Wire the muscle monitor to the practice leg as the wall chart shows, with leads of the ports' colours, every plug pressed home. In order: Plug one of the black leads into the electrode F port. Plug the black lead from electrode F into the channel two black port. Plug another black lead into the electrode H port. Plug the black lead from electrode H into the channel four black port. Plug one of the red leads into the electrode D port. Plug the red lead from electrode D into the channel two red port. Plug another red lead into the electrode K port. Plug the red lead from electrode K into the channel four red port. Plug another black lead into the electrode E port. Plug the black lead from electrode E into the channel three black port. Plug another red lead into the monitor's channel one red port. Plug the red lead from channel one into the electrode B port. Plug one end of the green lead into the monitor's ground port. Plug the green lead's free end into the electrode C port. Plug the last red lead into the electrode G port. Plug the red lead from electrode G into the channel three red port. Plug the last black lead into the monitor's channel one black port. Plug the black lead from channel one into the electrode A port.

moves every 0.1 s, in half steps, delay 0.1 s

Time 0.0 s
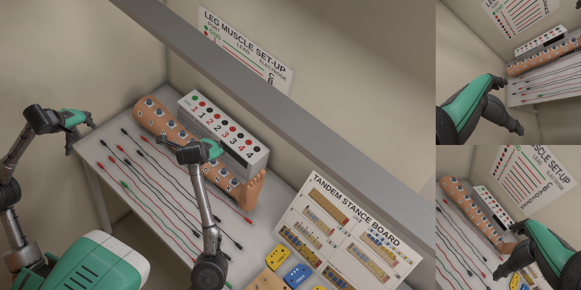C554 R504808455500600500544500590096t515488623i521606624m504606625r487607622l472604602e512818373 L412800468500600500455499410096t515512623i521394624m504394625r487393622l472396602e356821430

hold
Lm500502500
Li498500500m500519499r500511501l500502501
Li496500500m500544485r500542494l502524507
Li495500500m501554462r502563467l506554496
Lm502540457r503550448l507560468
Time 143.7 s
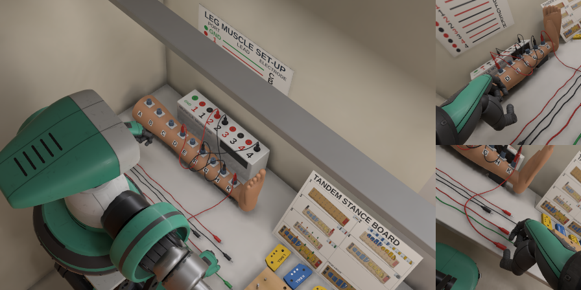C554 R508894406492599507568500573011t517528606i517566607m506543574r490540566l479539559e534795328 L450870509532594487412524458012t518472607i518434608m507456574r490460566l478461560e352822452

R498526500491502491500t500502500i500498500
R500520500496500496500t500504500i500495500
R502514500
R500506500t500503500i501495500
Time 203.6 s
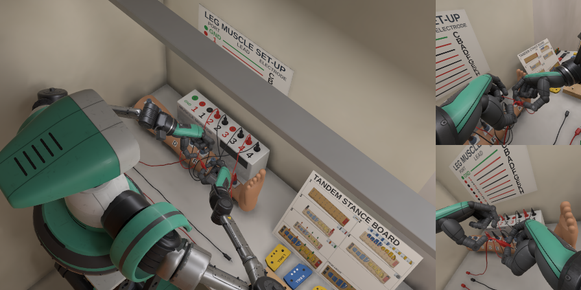C554 R507837471437545563571500571001t517534606i520555609m506545562r490542556l478542551e545792345 L504828474535587465408524469012t517472607i517434607m507457574r490460566l479461559e383807505

R495494506504500502500
Rt501505498i500492495r500501499 Lt500499500
hold
hold
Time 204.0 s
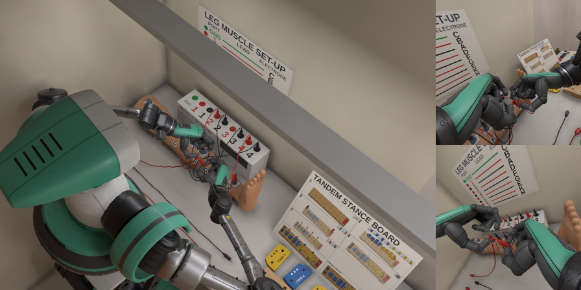C554 R506836472436542564571500571001t517534606i519555609m506545562r490543556l478542551e544795346 L504828474535587465408524469012t517472607i517434607m507457574r490460566l479461559e383807505

L501504494504496500500
Rt502508496i502491494 L501508488510492503500
L504512482513486507500
Rt501508496 L506516482515484508500
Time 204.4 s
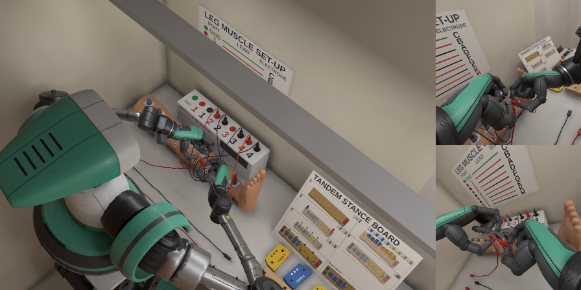C554 R506836472436542564571500571001t518534607i519555608m506545562r490543556l478542551e544795346 L504829473535589470409524467012t517472606i517434607m507457574r490460566l479461559e384809505

L508522485512488505500e523522488
L509528487506494503500t500497500i500502500e515516491
L509524493t501496500i501505500
L506518497
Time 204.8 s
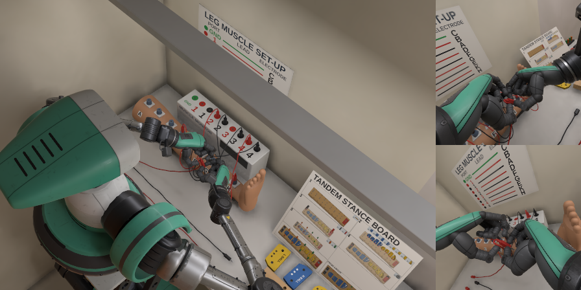C554 R506836472436542564571500571001t518534606i519555608m506545562r490543556l478542551e544795346 L505834471533592478411524462010t517470606i518435608m507457574r490460566l479461559e389813502

Lt500497500i500505500
L502504498i500505500
hold
Rt501506497i502493495 Lt500502500i500505500
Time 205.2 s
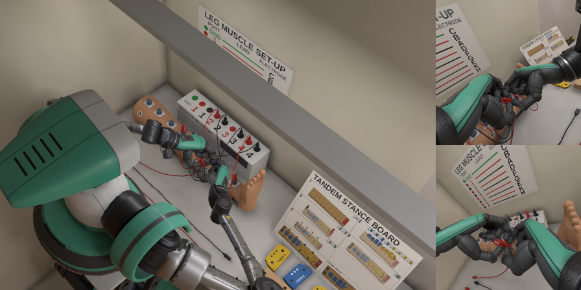C554 R506836472436542564571500571001t518534606i519555608m506545562r490543556l478542551e544795346 L506835470534592478411524462004t517468606i518441608m507457574r490460566l479461559e389814502

Rt500502499i500497498 L500500500i500505500
R498496502t500499500i499500500 Li500502500
Rt500498500i499501500 Lt501496500i501501499
R500496498t500498500i500502500 Lt501493498i501504497m500500497r500499498l500500498
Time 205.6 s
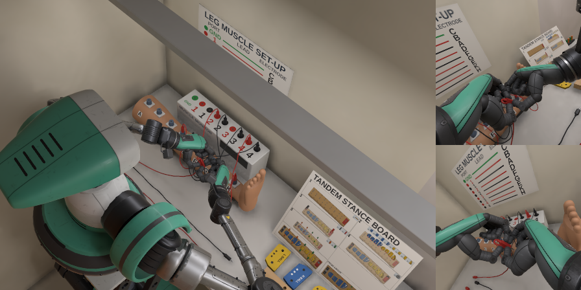C554 R506836472436542564571500571002t518533606i518556609m506545562r490543556l478542551e544795346 L506835471534592478411524462005t517470606i519444608m507457574r490460566l479461559e389814502

R509492491t500497500i500503499 Lt501490497i501507496r500500497l501500497
R518488482t500494501i499508499m500499502r500499501l500499501 Lt501491496i501508495m500500497r500500497
R524484476t500494500i499510498m500499505r500499502l500500503 Li502509495m500500497r500500497l501499497
R525486474t500498500m500499506r500498506l500499504 L500500500m500500497r500500497
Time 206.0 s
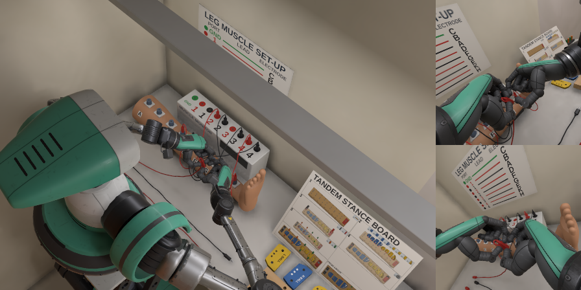C554 R508834470436542564571500571010t518528607i518562608m506545564r490542556l478541552e544793344 L506835470534592478411524462002t518466606i518443608m507456571r490460563l479461556e389814502

R518492484i500502500m500500506r500499504l501497504 Lm500500497r500500497l500500498
Rm500500506l501498505 Lt500492497i501510495m500500497r500500497l500500498
Rt500501500i500498501m500499505r500498503 Lm500500497l500500498
Ri500499500r500498503 Lm500500497r500499497l500499498
